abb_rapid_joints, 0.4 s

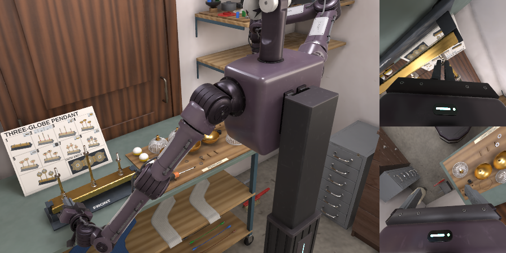R joints -24 129 23 109 -76 32 156, 424 -368 365, -7 -3 -100, 48 88 -6, 110. L joints 11 42 -47 16 61 44 61, 477 624 95, 100 0 0, 0 77 64, 8. Torso joints 856. Base. Camera -572 752 933, 72 -50 -49, -59 -81 -4
T_ROB_R: MoveAbsJ [-23.7,129.1,22.7,108.9,-75.6,31.9,156.3], vmax, fine, tool0;
T_ROB_R: g_MoveTo 110.0;
T_ROB_L: MoveAbsJ [10.9,42.5,-47.1,16.4,61.2,43.7,61.2], vmax, fine, tool0;
T_ROB_L: g_MoveTo 7.8;
Set_torso [855.8];
Set_base [0.0,0.0,0.0];

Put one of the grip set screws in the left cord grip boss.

T_ROB_R: MoveAbsJ [-23.8,129.2,22.7,108.8,-75.6,31.9,156.3], vmax, fine, tool0;
T_ROB_L: MoveAbsJ [11.8,41.9,-44.4,16.1,58.1,46.2,58.2], vmax, fine, tool0;
T_ROB_L: g_MoveTo 0.4;
